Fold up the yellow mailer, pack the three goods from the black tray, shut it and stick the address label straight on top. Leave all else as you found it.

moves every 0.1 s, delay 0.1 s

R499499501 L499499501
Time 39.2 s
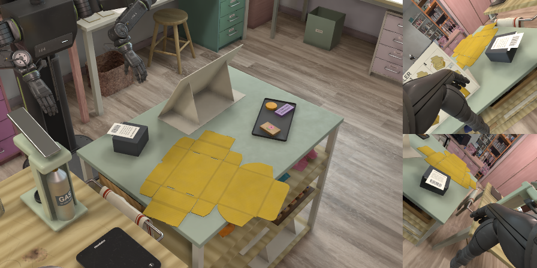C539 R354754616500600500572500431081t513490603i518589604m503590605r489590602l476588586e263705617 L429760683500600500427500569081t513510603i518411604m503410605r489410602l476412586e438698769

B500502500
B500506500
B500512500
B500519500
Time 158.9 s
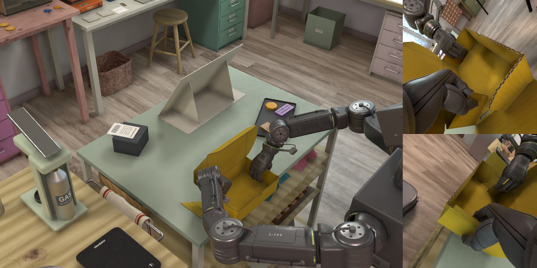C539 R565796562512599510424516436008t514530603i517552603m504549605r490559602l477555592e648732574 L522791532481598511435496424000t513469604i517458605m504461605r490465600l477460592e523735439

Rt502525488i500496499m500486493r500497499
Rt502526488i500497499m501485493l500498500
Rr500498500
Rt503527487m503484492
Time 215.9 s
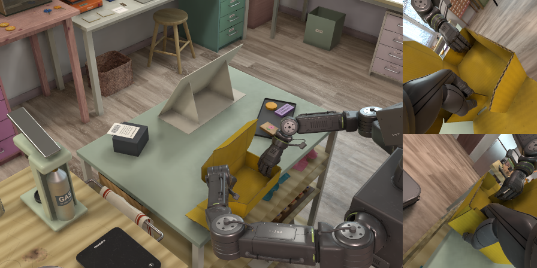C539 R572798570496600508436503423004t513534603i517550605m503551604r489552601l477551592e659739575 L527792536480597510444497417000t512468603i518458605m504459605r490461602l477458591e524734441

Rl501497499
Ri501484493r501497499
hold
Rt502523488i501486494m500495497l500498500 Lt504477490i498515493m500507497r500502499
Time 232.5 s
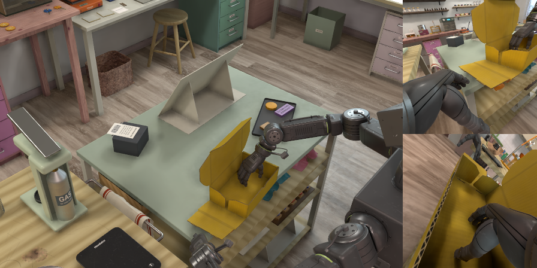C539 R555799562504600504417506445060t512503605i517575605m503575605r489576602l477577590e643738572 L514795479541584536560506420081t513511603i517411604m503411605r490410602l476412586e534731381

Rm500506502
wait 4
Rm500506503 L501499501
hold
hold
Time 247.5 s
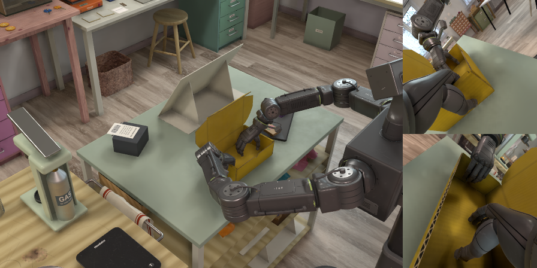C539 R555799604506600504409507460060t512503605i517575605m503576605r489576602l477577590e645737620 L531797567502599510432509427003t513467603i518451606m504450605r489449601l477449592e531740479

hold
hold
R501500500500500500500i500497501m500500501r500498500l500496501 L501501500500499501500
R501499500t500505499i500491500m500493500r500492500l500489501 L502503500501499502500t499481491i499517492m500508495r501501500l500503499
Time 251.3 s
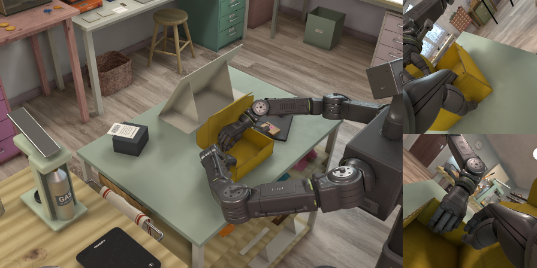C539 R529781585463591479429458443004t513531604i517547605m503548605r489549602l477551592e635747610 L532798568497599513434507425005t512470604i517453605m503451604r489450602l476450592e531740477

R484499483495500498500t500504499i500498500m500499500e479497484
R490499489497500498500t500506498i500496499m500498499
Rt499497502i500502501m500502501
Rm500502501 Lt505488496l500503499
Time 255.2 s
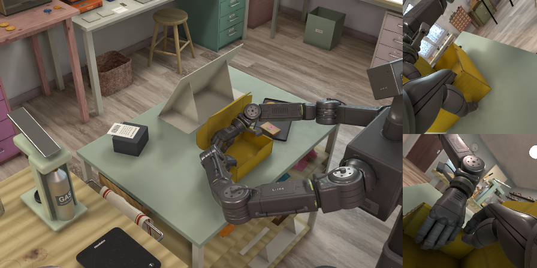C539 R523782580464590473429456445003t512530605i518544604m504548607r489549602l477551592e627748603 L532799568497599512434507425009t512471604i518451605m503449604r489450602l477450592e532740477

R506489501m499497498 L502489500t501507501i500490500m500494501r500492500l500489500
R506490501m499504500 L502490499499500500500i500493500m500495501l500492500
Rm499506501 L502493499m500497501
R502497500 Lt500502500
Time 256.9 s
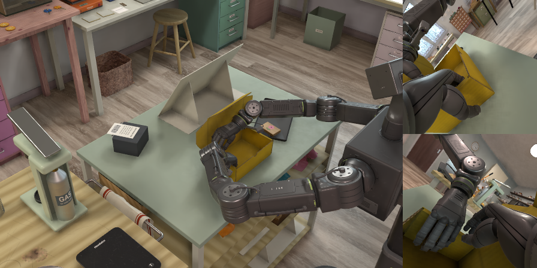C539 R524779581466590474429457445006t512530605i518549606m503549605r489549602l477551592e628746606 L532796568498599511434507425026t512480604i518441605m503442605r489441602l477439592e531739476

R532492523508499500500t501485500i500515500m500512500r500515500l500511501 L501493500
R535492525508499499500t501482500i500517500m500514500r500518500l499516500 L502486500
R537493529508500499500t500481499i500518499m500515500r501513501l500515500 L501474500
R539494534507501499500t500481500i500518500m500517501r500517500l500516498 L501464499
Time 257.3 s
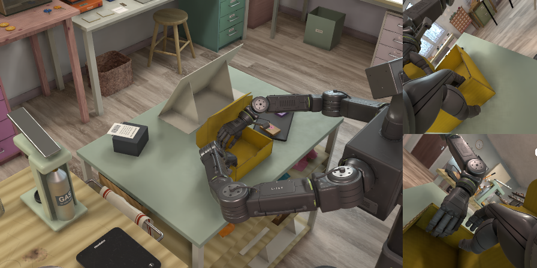C539 R532777586466592480429461442033t513517605i518563606m503561605r489563602l477564592e636743612 L532794568498599511434507425026t512480604i518441605m503442605r489441602l477439592e531738476

R544495542507502499500t500485500i500515500m500518500r500514500l500512497e541491525 L501459499
R548495549507502498500r500512499l500509496e544490524 L501460500500499499500e497482500
R551495553507502497500e545489521 L500465500500493495500
R551496555507502496500e544490517 L498470500501486491500
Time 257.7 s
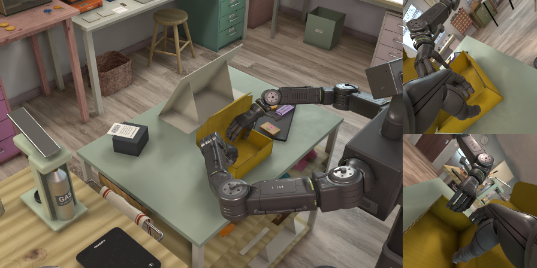C539 R544776598467593488428466440072t513497605i518583606m503581606r489581603l477580590e649740620 L532783568498599511435507425026t512480604i518441605m503442605r489441602l477439592e530733475

R551498557507501495500l499502499e540490514 L495475498501478487500
R550501557507501494500e537491511 L492477497502473484500
R549504557507500493500e532492508 L488477496502471483500
R548509557508500492500e527493506 L486476495502470482500
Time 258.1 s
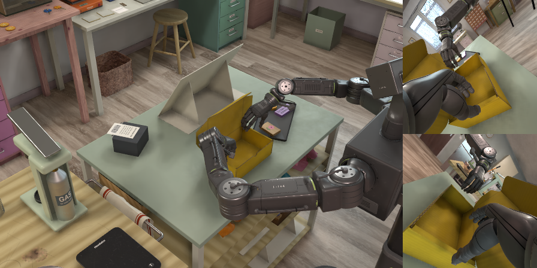C539 R560775616471596495425474439075t513496605i518583606m503583605r490584602l477581589e663737625 L531775568507599512451514414026t512480604i518441605m503442605r489441602l477439592e529730471

R546517555508499490500 L483476495502470481500
R543525552509498489500 L481475494502470481500
R534533542509498488500 L478475494502471480500
R525536531509498488500 L476474494502471480500
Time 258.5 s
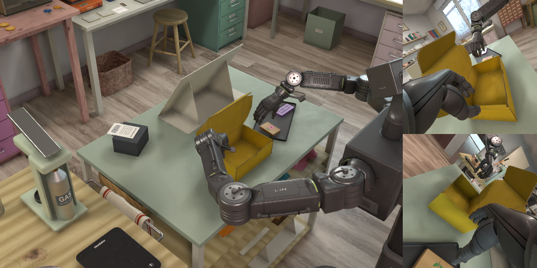C539 R575780633480598503424486437075t513496605i518583606m503583605r490584602l477581589e671736627 L526767566521596518485522404026t512480604i518441605m503442605r489441602l477439592e530728465

R515529518507498491500 L473474495502471480500
R508519508 L471473496501471479500
L468473498501471479500
L466474500501472479500e499488501
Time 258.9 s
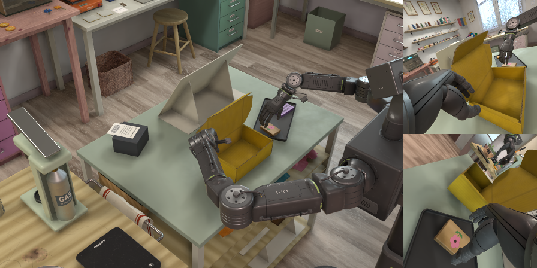C539 R582789642490599510424499435075t513496605i518583606m503583605r490584602l477581589e670737626 L518759566534589528520523405026t512480604i518441605m503442605r489441602l477439592e530726460

L464475503501472479500
L463476506500472478500
L462478511500473478500
L463481514499474479500
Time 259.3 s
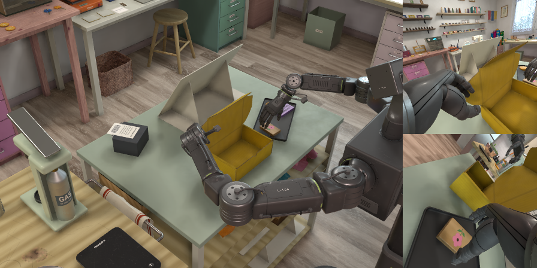C539 R582790642491599511425500434075t513496605i518583606m503583605r490584602l477582589e670737626 L507751567544580541552514416026t512480604i518441605m503442605r489441602l477439592e530722461

L470486513499480484500
L480490510499486489500
L490495505
hold
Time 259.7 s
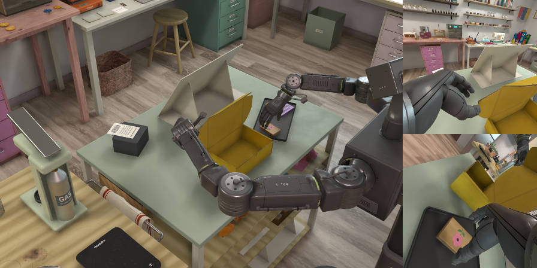C539 R582790642491599511425500434075t513496605i518583606m503583605r490584602l477582589e670737626 L497746571549572550571501430026t512480604i518441605m503442605r489441602l477439592e529720467

hold
L500499500
hold
hold
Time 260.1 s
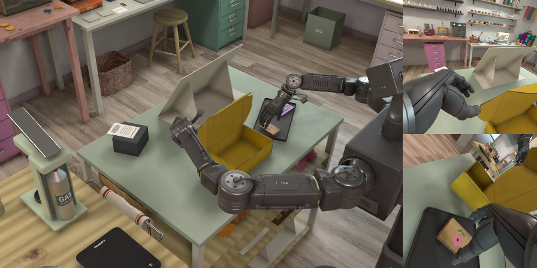C539 R582790642491599511425500434075t513496605i518583606m503583605r490584602l477582589e670737626 L496745572549571552574499432026t512480604i518441605m503442605r489441602l477439592e529719468

hold
hold
R500499499
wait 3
R499507501500501500500
R498515502
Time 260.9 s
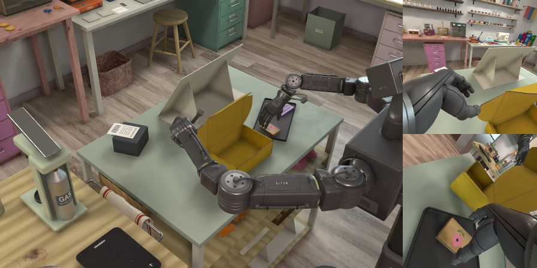C539 R582790642491599511425500434075t513496605i518583606m503583605r490584602l477582589e670737626 L496745572548571552574499432026t512480604i518441605m503442605r489441602l477439592e529719468

R498521502
R499522501
R500517500
hold
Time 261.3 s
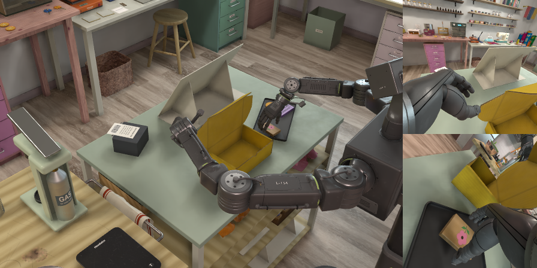C539 R581796642491599511424500435075t513496605i518583606m503583605r490584602l477582589e668740625 L496745572548571551574499432026t512480604i518441605m503442605r489441602l477439592e529719468

hold
hold
hold
Rt500501500i500498500m500498500r500497500l500497501
Rt500503500i500496500m500496500r500495500l500495502
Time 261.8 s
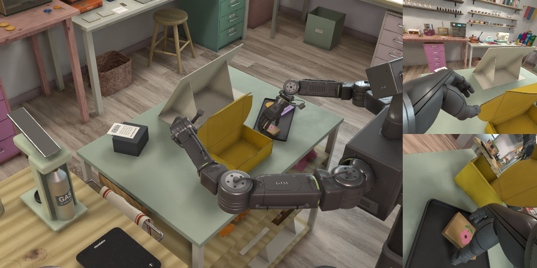C539 R581798642491599511424500435075t513496605i518583606m503583605r490584602l477582589e667741625 L496745572548571552574499432026t512480604i518441605m503442605r489441602l477439592e529719468

Rm500495500r500495500l500495502
Rt500503500i500496500m500495500r500495500l500495501
Rt500503500i500496500m500495500r500495500l500495500
Rm500495500r500495500l500496500
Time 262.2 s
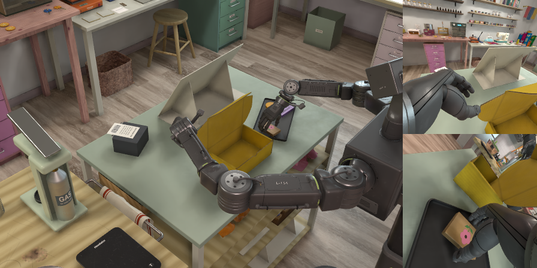C539 R581798642491599511424500435066t513499605i518578606m503578605r490578602l478573592e667741625 L496745572548571552574499432026t512480604i518441605m503442605r489441602l477439592e529719468

Rt500502500i500496500m500495500r500495500l499499499
Rt500502500i500496500m500495500r500495500l499502499
Rm500495500r500495500l499503498
Rt500502500i500496500m500495500r500495500l499503498
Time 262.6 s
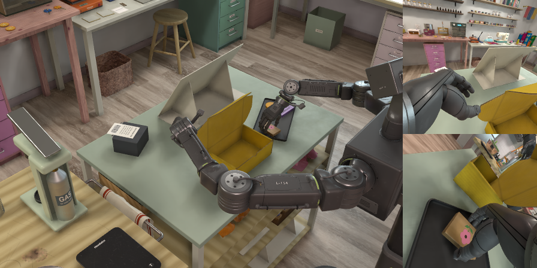C539 R581798642491599511424500435058t513502605i518573606m503572605r490571602l478568594e667741625 L496745572548571551574499432026t512480604i518441605m503442605r489441602l477439592e529719468

Ri500496500m500495500r500495500l499507498
Rt500502500i500496500m500495500r500495500l499508498
Ri500496500m500495500r500495500l499507498
Rt500497500i500496500m500499500r500495500
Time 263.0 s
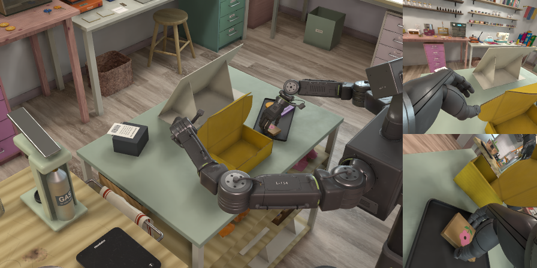C539 R581798642491599511424500435052t513503605i518569606m503566606r490566602l478573592e667741625 L496745572548571552574499432026t512480604i518441605m503442605r489441602l477439592e529719468

Ri500495500r500495500
Ri500495500r500501500
Rt499498500i500494500r500502500
Rt499498500i500494500
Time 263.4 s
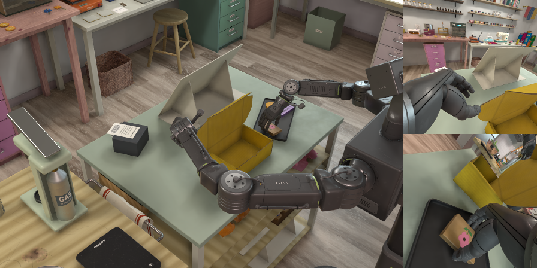C539 R581798642491599511424500435052t513500605i518564606m503566606r490563602l477575591e667741625 L496745572548571552574499432026t512480604i518441605m503442605r489441602l477439592e529719468

Rt500503500i500498499m500498499r500499500l500499500
Rt501511501i500498499m500497499r500499500
Rt501518501i500496499m500495499r500498500l500498501
Ri500493499r500498500
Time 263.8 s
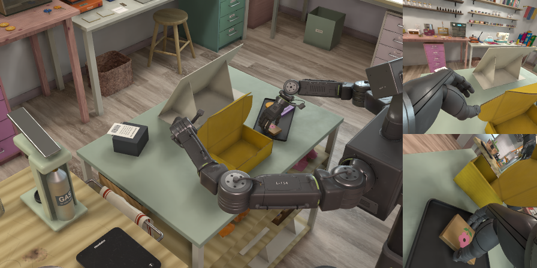C539 R581798642491599511424500435049t513501605i518563605m503564605r490563602l477574591e667741625 L496745572548571551574499432026t512480604i518441605m503442605r489441602l477439592e529719468

Rt501513500i500491498
Ri499490498l500501500
Rr500498500
hold
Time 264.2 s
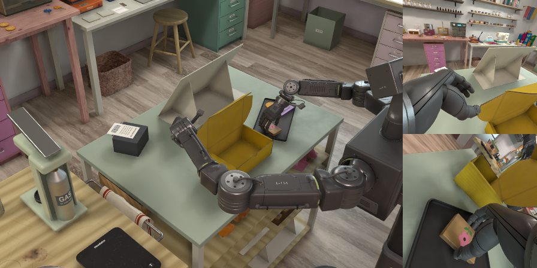C539 R581798642491599511424500435048t513502605i518563605m503563605r490562602l477574592e667741625 L496745572548571552574499432026t512480604i518441605m503442605r489441602l477439592e529719468

hold
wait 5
R501498499
R501495499
R501490499
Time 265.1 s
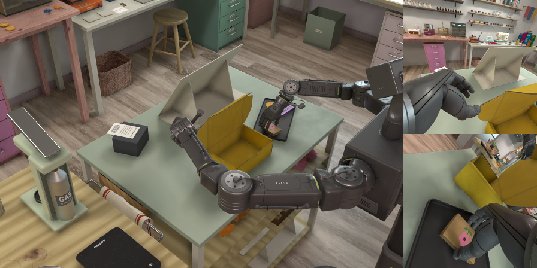C539 R581798642491599511424500435048t513502605i517563605m503563605r490562602l477575592e667741625 L496745572548571552574499432026t512480604i518441605m503442605r489441602l477439592e529719468

R501482499e500490503
R501475499
R501478499t499513500r500498499
hold
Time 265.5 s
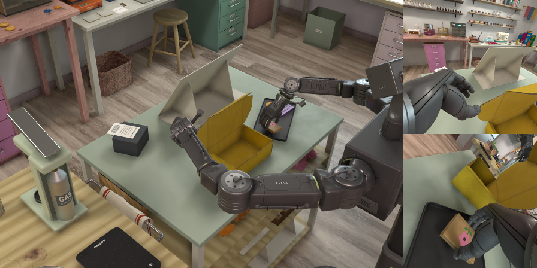C539 R581794642491599511424500435048t513502605i517563605m503563605r490562602l477575592e668739626 L496745572548571551574499432026t512480604i518441605m503442605r489441602l477439592e529719468

hold
hold
hold
R498486494501499501500
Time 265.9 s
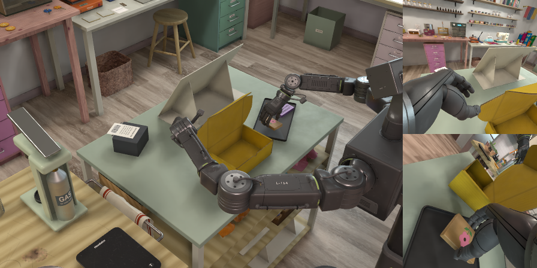C539 R581791642491599511424500435048t513502605i517563605m503563605r490560602l477575592e669737626 L496745572548571552574499432026t512480604i518441605m503442605r489441602l477439592e529719468

R495473486502498502500
R487464472503496502500i500491499m501497499r500500501
R480462459503495502500
R473467449503494502500e484487500
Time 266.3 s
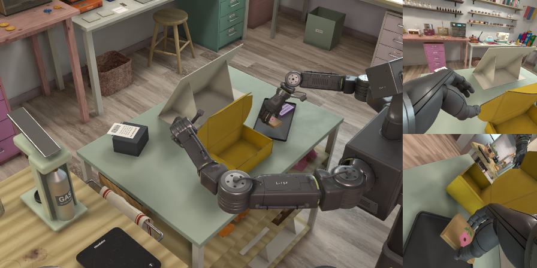C539 R579785639489599512425500434048t512502605i517563605m503563605r490561602l477575592e670735627 L496745572548571551574499432026t512480604i518441605m503442605r489441602l477439592e529719468

R469472443502494501500e477489498
R466480439501493501500t501513500i500491498m500496499r500499500e469490496
R465486437500493500500
R465494438499492499500
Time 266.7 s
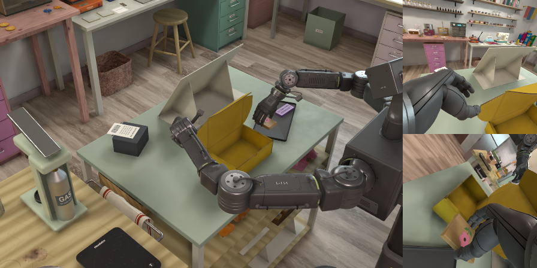C539 R570776623487598514429501429048t512502605i517563606m504563605r490561602l477575592e664731627 L496745572548571551574499432026t512480604i518441605m503442605r489441602l477439592e529719468

R468502442497492498500
R475513454496492498500
R482524466496493498500
R490532480497495499500
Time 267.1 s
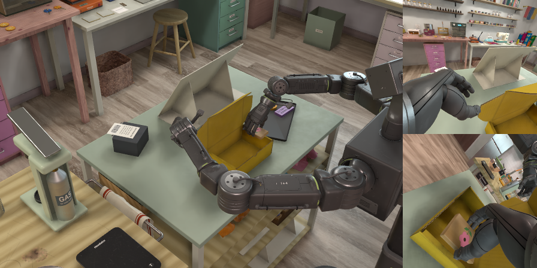C539 R559776605488599512436501423048t513502605i518562605m504563605r490560602l477575592e651732623 L496745572548571552574499432026t512480604i518441605m503442605r489441602l477439592e529719468

R496538490
R500541496e494518493
R502541499500499500500
R502535500
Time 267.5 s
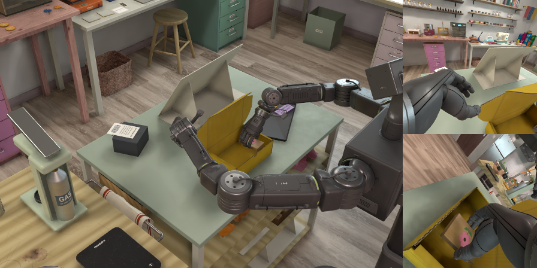C539 R556787600489599508439500421048t513502605i518562605m504563605r490560602l477575592e647738620 L496745572548571552574499432026t512480604i518441605m503442605r489441602l477439592e529719468

R501528500
R501518500t502513500r500499500
R501511500
R501505500
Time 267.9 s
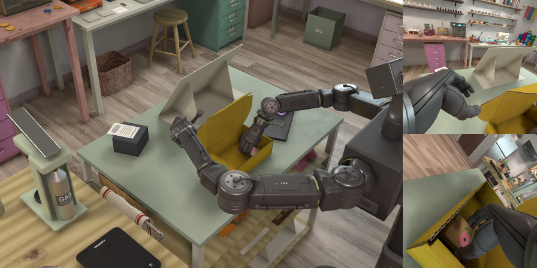C539 R556797600489599508440500420048t513502605i518562605m504563605r490560602l477575592e646742619 L496745572548571552574499432026t512480604i518441605m503442605r489441602l477439592e529719468

hold
hold
hold
hold
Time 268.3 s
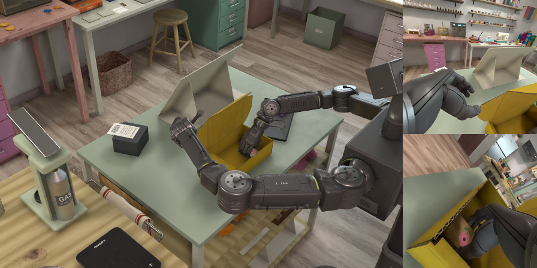C539 R556798600489599508440500420048t514502605i518562605m504563605r490560602l477575592e646742619 L496745572548571552574499432026t512480604i518441605m503442605r489441602l477439592e529719468

R502500500
R502501500
Rt499514500
hold
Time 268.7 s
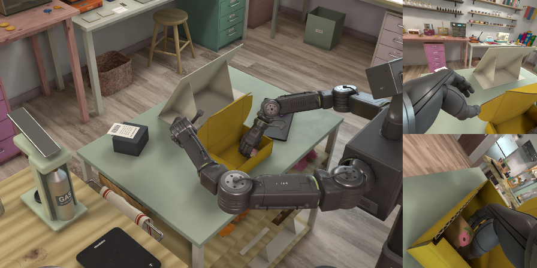C539 R556798600489599509440500420048t514502605i518562605m504563605r490560602l477575592e646743619 L496745572548571552574499432026t512480604i518441605m503442605r489441602l477439592e529719468

hold
Rt500507500i500496499m500499499
Rt501500500i500500501m500499500
Rt501499500i500501500m500501500r500501500l500501500
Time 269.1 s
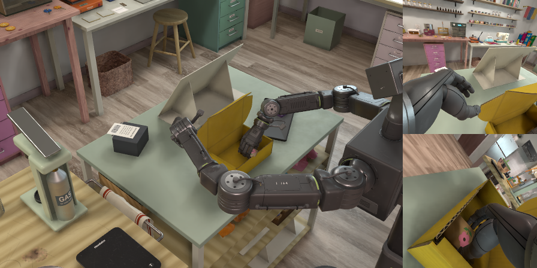C539 R556798600488599509440500420049t514501605i518563605m504563605r490560602l477575592e647743619 L496745572548571552574499432026t512480604i518441605m503442605r489441602l477439592e529719468

Rt500499500i500502500m500502500r500502500l500502499
Rt500498500i500502499m500503500r500503500l500503499
Rt500497500i500503500m500503500r500504500l500503499
R501499500t499495500i500509500m500509500r500511500l500504499
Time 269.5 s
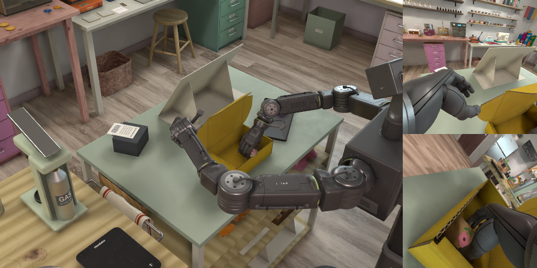C539 R556798600489599508440500420053t514499605i518565605m504565605r490562602l477577591e647743619 L496745572548571552574499432026t512480604i518441605m503442605r489441602l477439592e529719468

Ri500512500m500512500r500514500l500502499
Rt499499500r500513500l500501500
Rt499502500
Rt499504500
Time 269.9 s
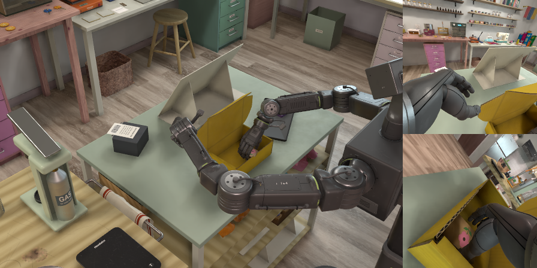C539 R556798601489599508440500420069t513495605i518576605m504577605r490576602l477579590e646743618 L496745572548571552574499432026t512480604i518441605m503442605r489441602l477439592e529719468

Rt500504500
Rt500504500
hold
R501494500
R502485500
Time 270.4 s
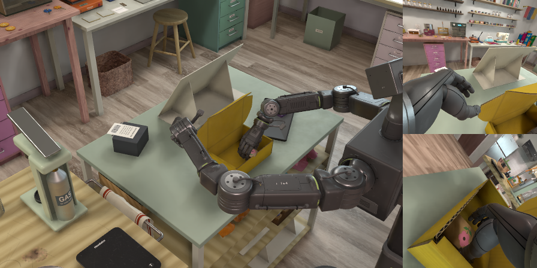C539 R556798601489599508440500420064t513501605i518577605m504578605r490578602l477579590e646743619 L496745572548571552574499432026t512480604i518441605m503442605r489441602l477439592e529719468

R501469500
R501451500
R501446499
R502453499
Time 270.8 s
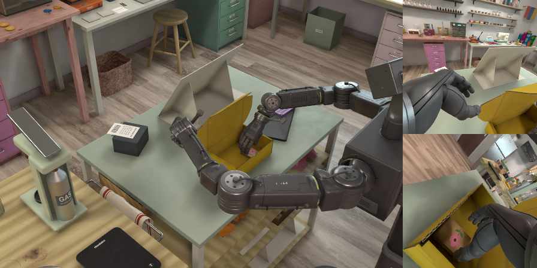C539 R556789601489599509440500420064t513501605i518577605m504578605r490578602l477579590e647739620 L496745572548571552574499432026t512480604i518441605m503442605r489441602l477439592e529719468

R502468499e498484503
R502482500e498488502
Re499493501
hold
